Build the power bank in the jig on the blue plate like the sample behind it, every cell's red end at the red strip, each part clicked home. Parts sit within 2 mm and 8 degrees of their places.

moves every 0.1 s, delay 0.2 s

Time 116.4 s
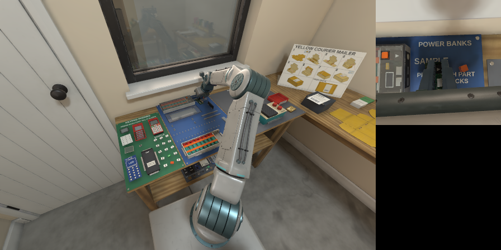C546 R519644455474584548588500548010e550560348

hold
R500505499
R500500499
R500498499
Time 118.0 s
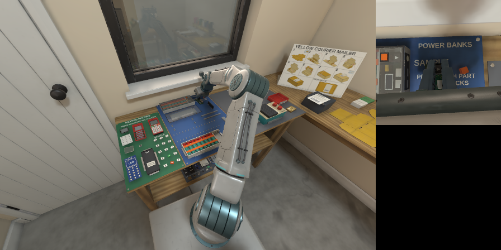C546 R519645456474584547588500548010e549561349

hold
hold
hold
hold
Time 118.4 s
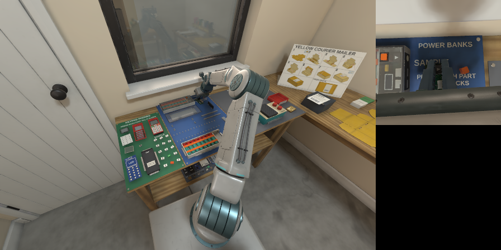C546 R519645456474584548588500548010e549561349

R500503500
R500500500
R500499500
R500499500500500500510
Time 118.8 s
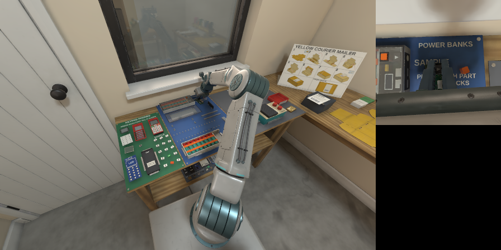C546 R519645456474585547588500548010e549560348

R500499500500500500507
R500499500
R500494500
R500490500
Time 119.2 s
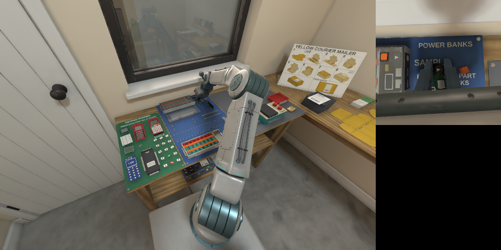C546 R519645456475585547588500548017e549560348

R500491500
hold
hold
R500500500500500500483
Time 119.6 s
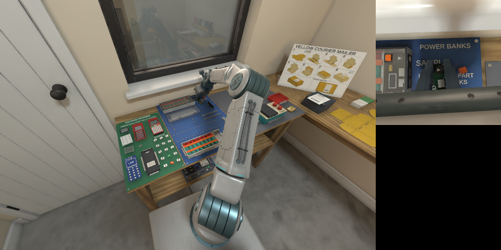C546 R519642456475585547588500548017e549559347

hold
hold
hold
hold
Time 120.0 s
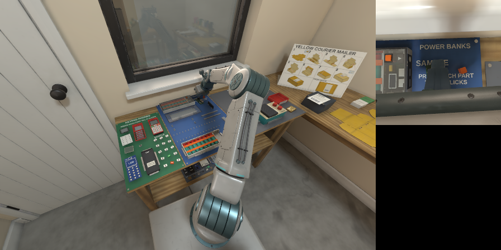C546 R519642456475585547588500548000e549559348

R500501500
R500503500
R500507499
R500509499
R500512499
R500514500
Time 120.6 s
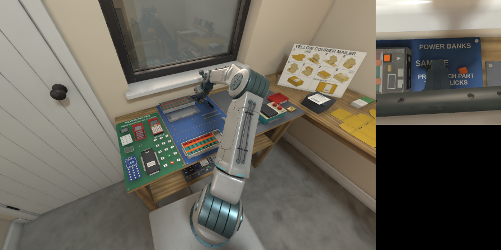C546 R519643456475584547588500548000e549560348

R500514500
hold
hold
hold
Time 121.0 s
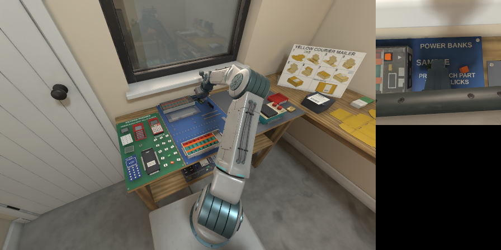C546 R519643456474584548588500548000e549560349

R502511500
R503506498
R505501494
R507494490
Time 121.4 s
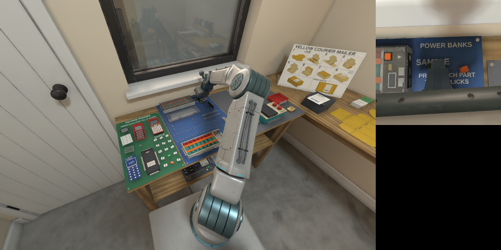C546 R519643455474584547588500548000e550559348

R511484477499504500500
R517479463499508499536
R521483454497514498500
R523490451495519498500
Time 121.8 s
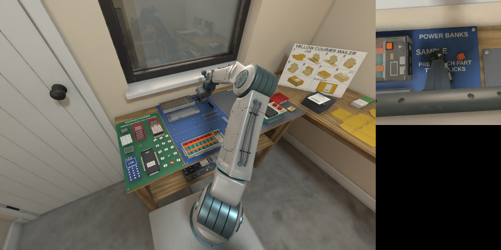C546 R524638446477585547590500543003e550550339

R523494449493523499500
R524496448492527499500
R524497448492530499500
R523498448491532500500
